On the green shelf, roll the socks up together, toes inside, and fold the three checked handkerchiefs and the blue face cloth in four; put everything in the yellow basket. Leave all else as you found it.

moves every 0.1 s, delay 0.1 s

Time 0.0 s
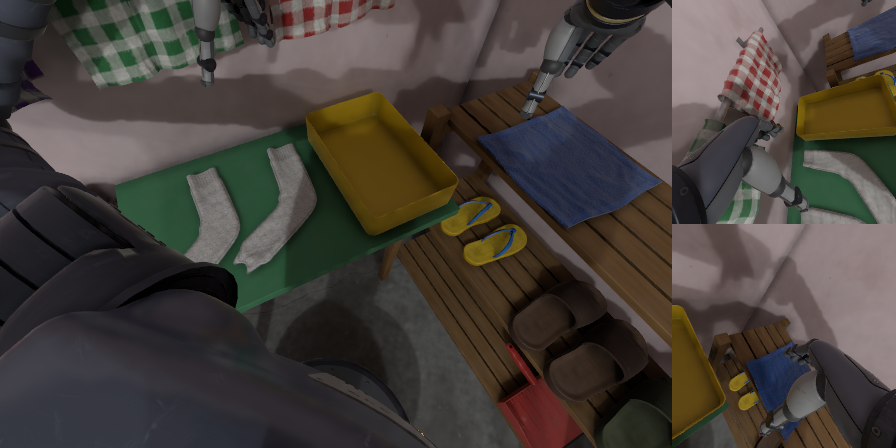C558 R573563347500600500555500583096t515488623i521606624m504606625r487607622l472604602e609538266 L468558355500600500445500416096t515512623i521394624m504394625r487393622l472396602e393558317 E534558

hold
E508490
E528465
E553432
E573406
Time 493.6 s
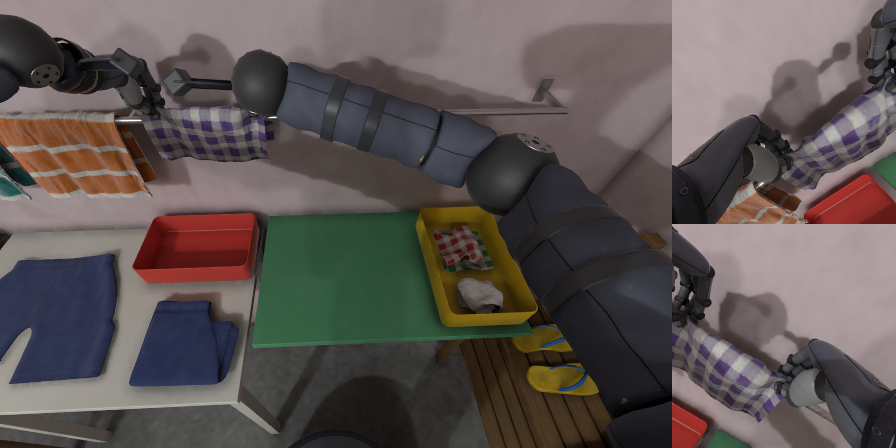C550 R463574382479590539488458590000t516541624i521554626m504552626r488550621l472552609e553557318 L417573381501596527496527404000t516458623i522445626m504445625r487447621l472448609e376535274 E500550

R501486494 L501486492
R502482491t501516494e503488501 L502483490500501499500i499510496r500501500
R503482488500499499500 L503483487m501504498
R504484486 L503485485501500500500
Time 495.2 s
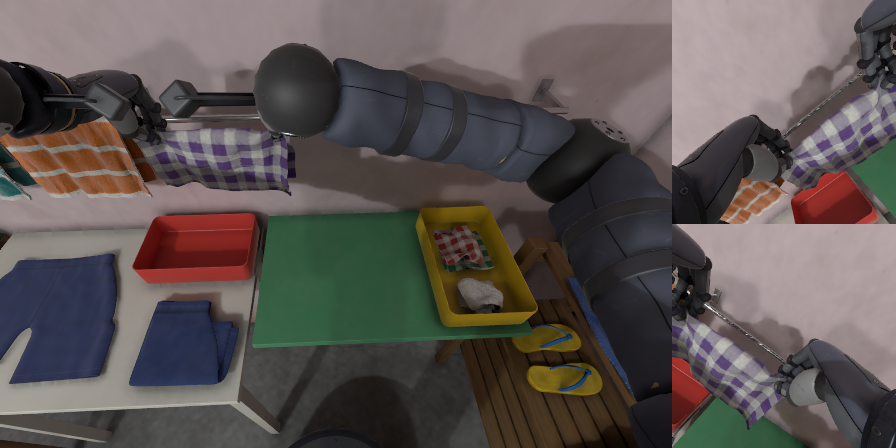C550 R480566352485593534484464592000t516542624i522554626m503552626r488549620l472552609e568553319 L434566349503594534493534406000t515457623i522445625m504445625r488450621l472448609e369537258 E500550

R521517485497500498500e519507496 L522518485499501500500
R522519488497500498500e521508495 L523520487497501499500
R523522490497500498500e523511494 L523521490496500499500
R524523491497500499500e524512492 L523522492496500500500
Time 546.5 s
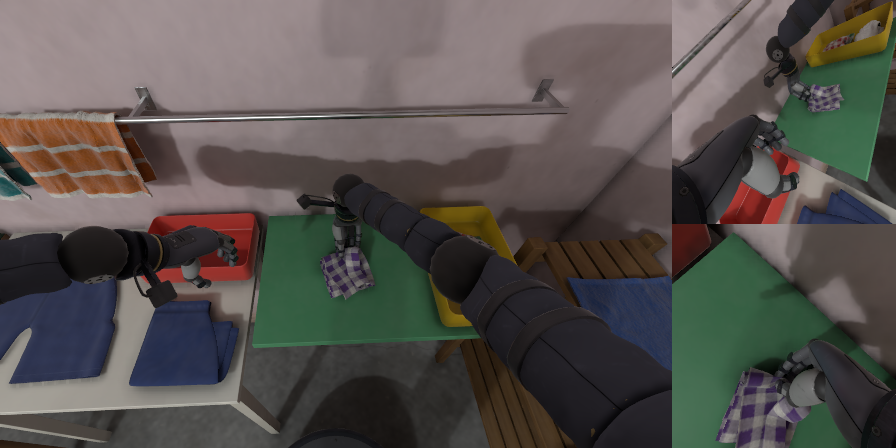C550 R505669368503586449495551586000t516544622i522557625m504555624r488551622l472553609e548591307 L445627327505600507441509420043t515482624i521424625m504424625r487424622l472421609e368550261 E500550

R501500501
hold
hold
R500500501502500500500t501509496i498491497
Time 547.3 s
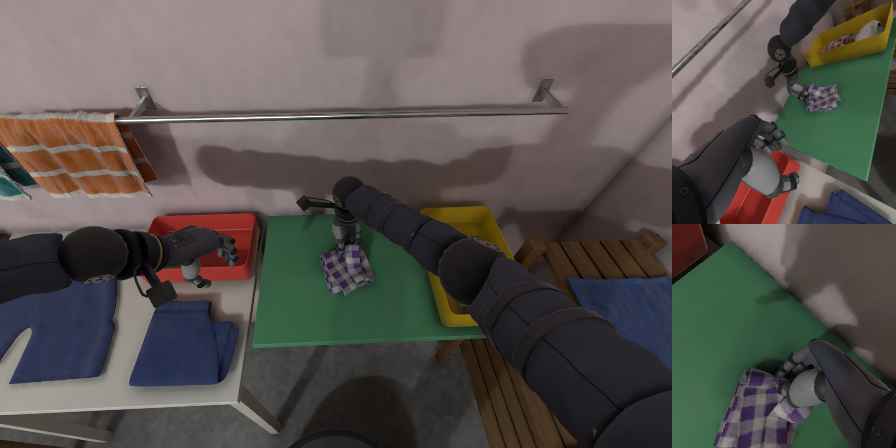C550 R505669370503590457495544590000t515543622i521557625m504555624r488552622l472554609e551592307 L445627327505600507441509420043t515482624i521424625m504424625r487424622l472421609e368550261 E500550

R499499502508500501500t500490502m500506501r500508500l500507500
R499499502509500501500t500489501i500508500m500507500r500508500l500508500
R500499501509500500500t500495500i500504500m500503500r500504500l500505500
R500499502508500500500t500494500i500506500m500506500r500506500l500507500
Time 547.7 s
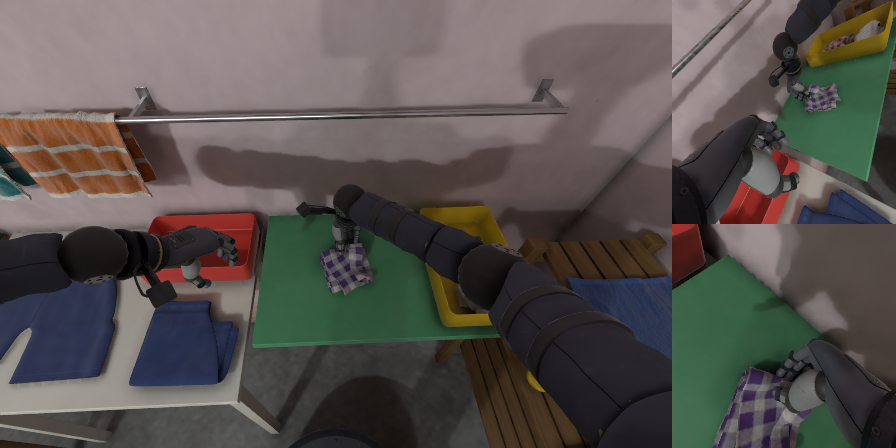C550 R505669371502595469495531595016t515531624i521562625m504563625r488563621l472564609e559594306 L445627327505600507441509420043t515482624i521424625m504424625r487424622l472421609e368550261 E500550

R500499502507500501500m500504500
R500498502506500501500t500494500i500506500m500506500r500506500l500506500
R500498502506500500500i500503500m500503500
R500498502506500500500t500494500i500505500m500506500r500506500l500506500
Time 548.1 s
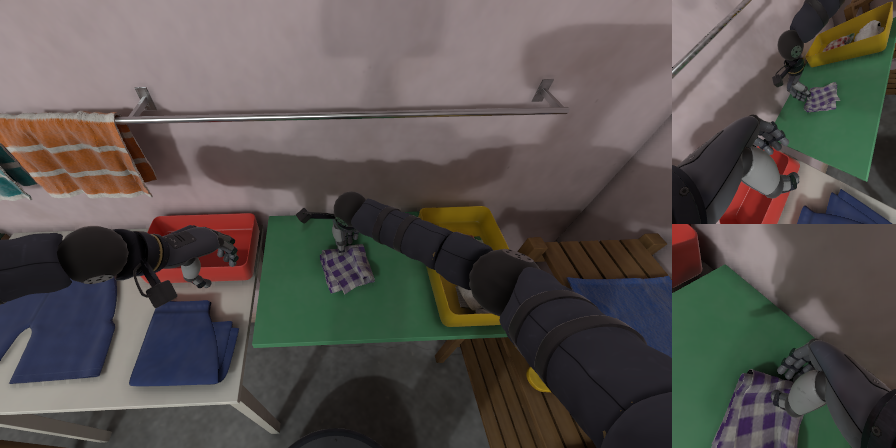C550 R505668373501598479494521598027t515526624i521568625m504568625r488569621l472571609e563596305 L445627327505600507441509420043t515482624i521424625m504424625r487424622l472421609e368550261 E500550

R500497502506500500500m500504500r500504500l500504500
R500496502505500500500t500494500i500506500m500505500r500505500l500505500
R500494502505500501500t500496500i500504500
R500492502504500501500m500503500r500503500l500503500
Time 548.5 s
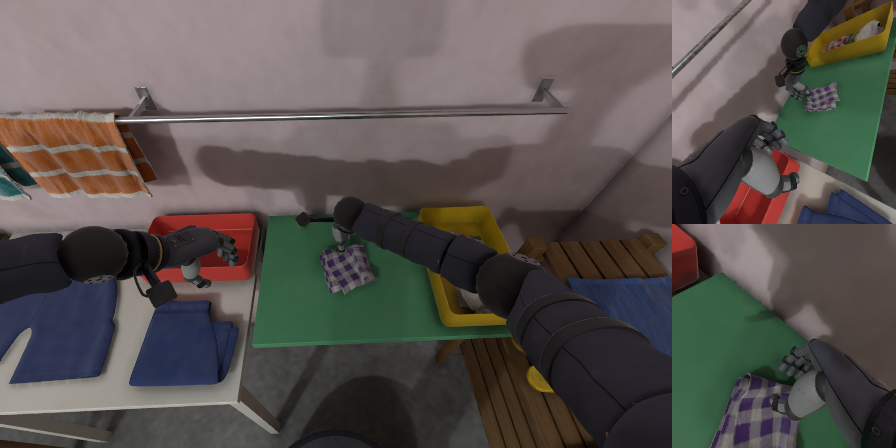C550 R505667374501599488494512599039t515520624i521574625m504574625r488574622l472576609e566597304 L445627327505600507441509420043t515482624i521424625m504424625r487424622l472421609e368550261 E500550

R500489502502500500500t500498500i500501500
R501487502502500500500i500501500
R502485502502499500500
R505484500502496500500e514492503
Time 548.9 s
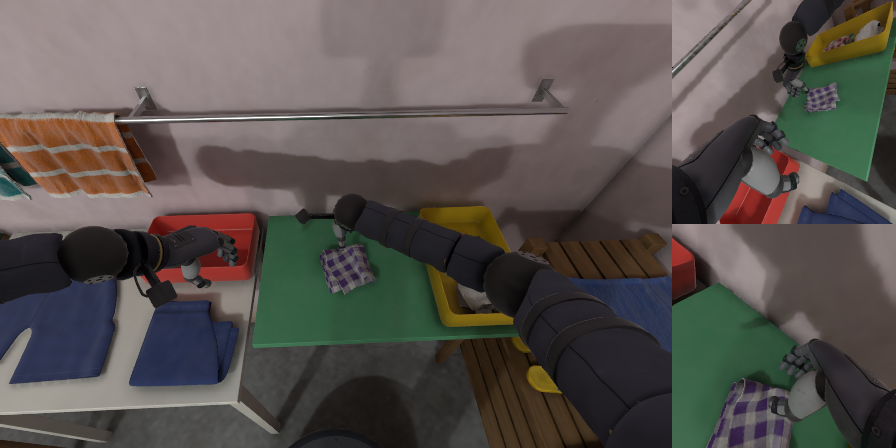C550 R505662375500600492494508599043t515518624i521576625m504576625r488576622l472578609e568596304 L445627327505600507441509420043t515482624i521424625m504424625r487424622l472421609e368550261 E500550

R508483498503493500500
R510483496503490501500
R511483495502489501500
R513484494502489500500
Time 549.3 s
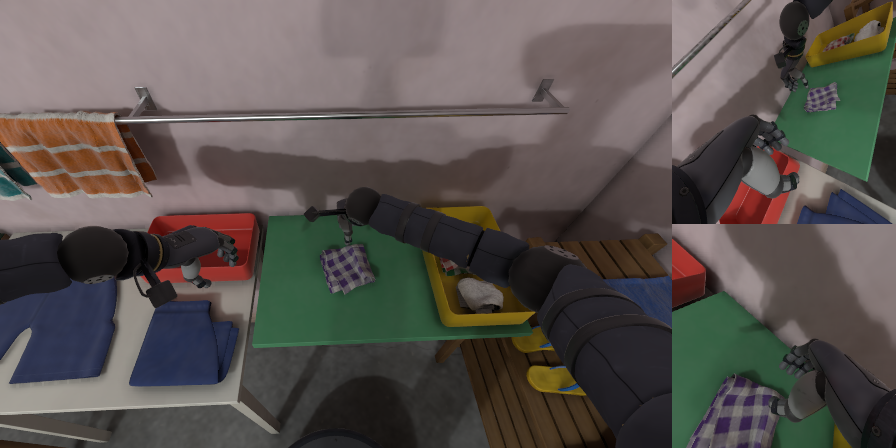C550 R509654374500600496482504598044t515517624i521576625m504576625r488576622l472578609e577593305 L445627327505600507441509420043t515482624i521424625m504424625r487424622l472421609e368550261 E500550

R513485494503488500500
R514488493503487501500
R515491492502486502500
R515494492501485502500
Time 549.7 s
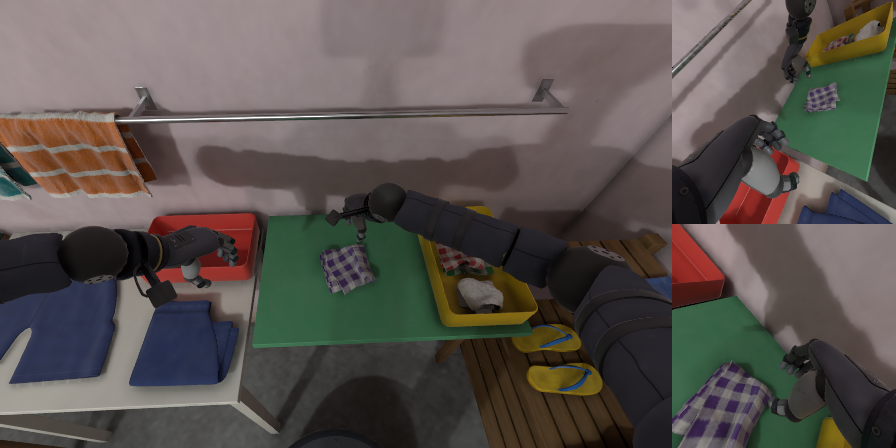C550 R515648372500600501464499593044t515517624i521576625m504576625r488576622l472578609e588590303 L445627327505600507441509420043t515482624i521424625m504424625r487424622l472421609e368550261 E500550

R515496492501484501500
R516497491502484501500
R516497491502485501500
R516497490501485501500e520486494
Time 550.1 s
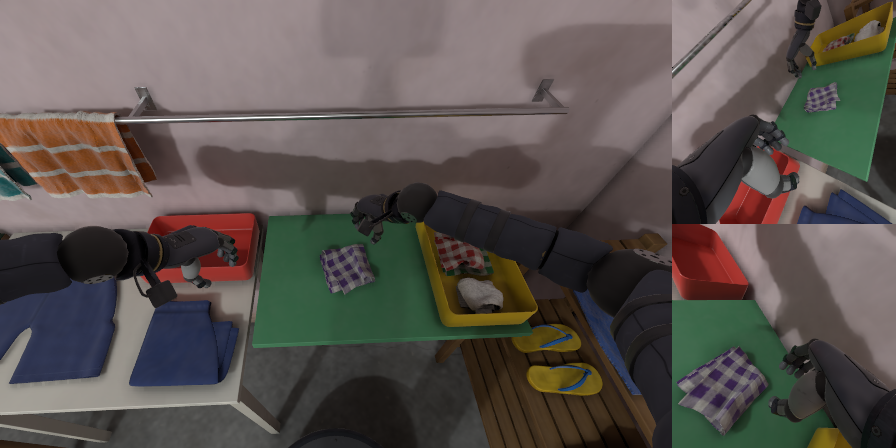C550 R522646368498600503442496582044t515517624i521576625m504576625r488576622l472578609e599587299 L445627327505600507441509420043t515482624i521424625m504424625r487424622l472421609e368550261 E500550

R515497491501485501500
R512497493501487501500
R509498495501491501500
hold
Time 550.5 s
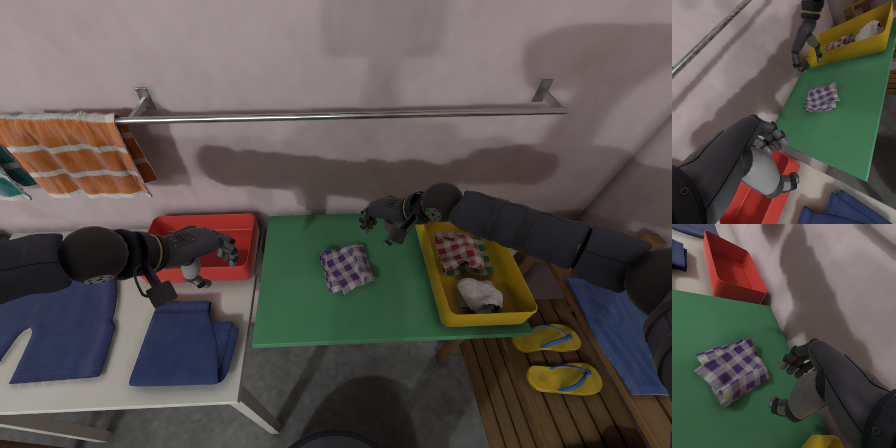C550 R527645365495600505427494568044t515517624i521576625m504576625r488576622l472578609e606582296 L445627327505600507441509420043t515482624i521424625m504424625r487424622l472421609e368550261 E500550

R501500499500499500500
hold
hold
R496503495501499502500
R491506490502498503500
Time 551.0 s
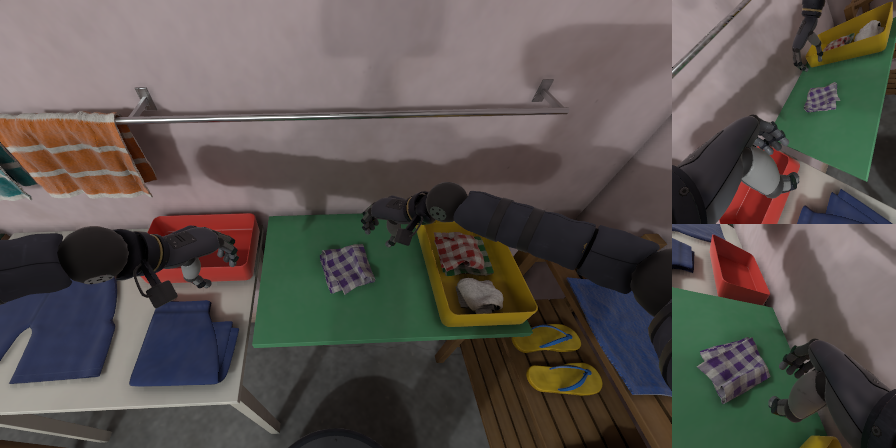C550 R528645364495600505425493566044t515517624i521576625m504576625r488576622l472578609e608581296 L445627327505600507441509420043t515482624i521424625m504424625r487424622l472421609e368550261 E500550

R486509484504498505500
R481510480505498506500
R480512479505497506500
R479512479505497507500
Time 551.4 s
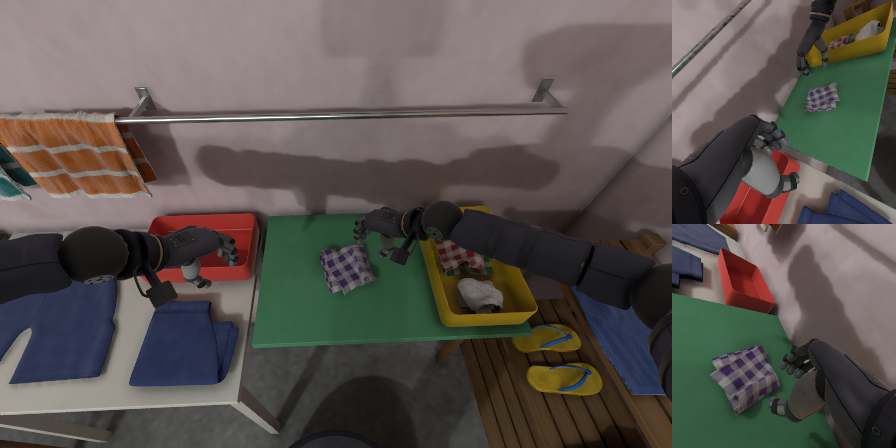C550 R522649358488599510424485563044t515517624i521576625m504576625r488576622l472578609e609586292 L445627327505600507441509420043t515482624i521424625m504424625r487424622l472421609e368550261 E500550

R480514479505497507500
R481514481506497507500
R481515484505498507500
R482517486505499506500
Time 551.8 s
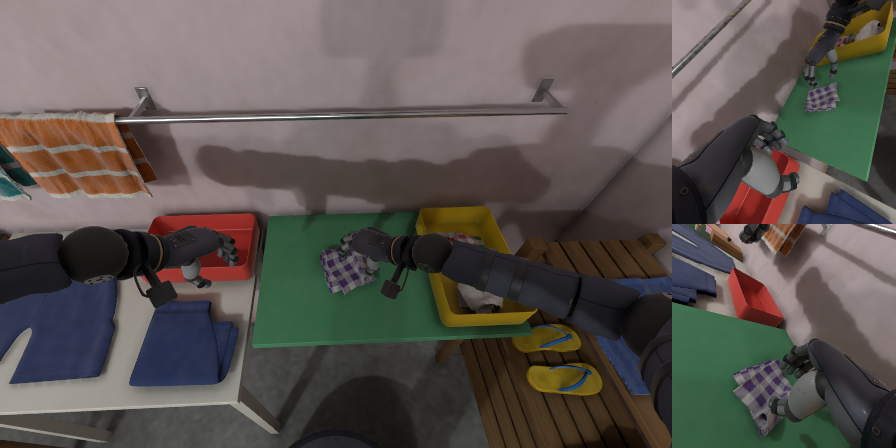C550 R513654349477596517424472558044t515517624i521576625m504576625r488576622l472578609e608595286 L445627327505600507441509420043t515482624i521424625m504424625r487424622l472421609e368550261 E500550

R485518489505499505500
R487518492504500505500
R491516495503500504500
R494515497
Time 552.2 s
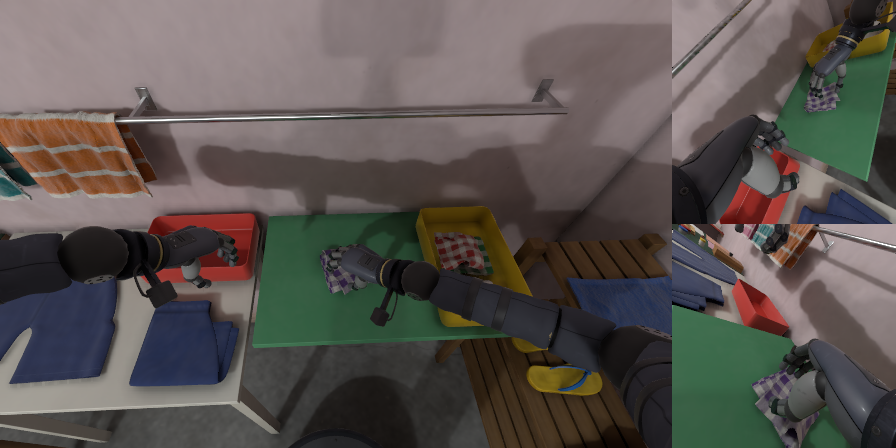C550 R505662344469592523426461555044t515517624i521576625m504576625r488576622l472578609e603605279 L445627327505600507441509420043t515482624i521424625m504424625r487424622l472421609e368550261 E500550

R497511499
R499508499
R500504500
hold
